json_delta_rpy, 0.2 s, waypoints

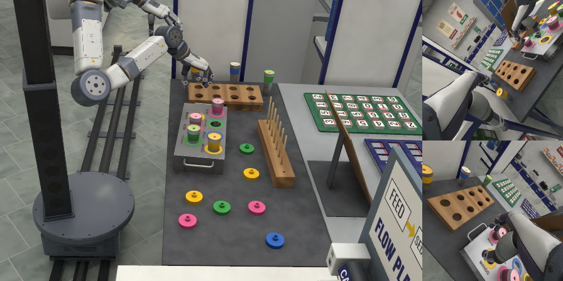R 416 -268 156, 2 -1 -100, 100 4 2, 56, tips 15 12 125, 24 82 125, 6 82 125, -10 40 66, -22 39 59. L 370 25 229, 28 -1 -96, -78 58 -23, 96, tips 15 12 123, 21 -106 124, 4 -106 125, -13 -107 122, -28 -104 102. Base. Camera -42 -1690 953, 29 77 -57, 95 -30 7

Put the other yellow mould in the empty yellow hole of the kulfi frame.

{"right": {"position": {"x": 17.3, "y": 58.6, "z": -3.2}, "rotation": {"roll": 0.3, "pitch": 0.5, "yaw": 4.8}, "thumb": {"thumb_x": 0.0, "thumb_y": -0.3, "thumb_z": 0.0}, "index": {"index_x": -0.2, "index_y": -0.1, "index_z": 0.0}, "middle": {"middle_x": 0.0, "middle_y": 0.2, "middle_z": 0.0}, "ring": {"ring_x": -0.1, "ring_y": 0.0, "ring_z": -0.7}, "little": {"little_x": 0.1, "little_y": 0.0, "little_z": 0.1}}, "left": {"position": {"x": 0.0, "y": 0.0, "z": 0.2}, "rotation": {"roll": -0.1, "pitch": 0.0, "yaw": 0.0}}}
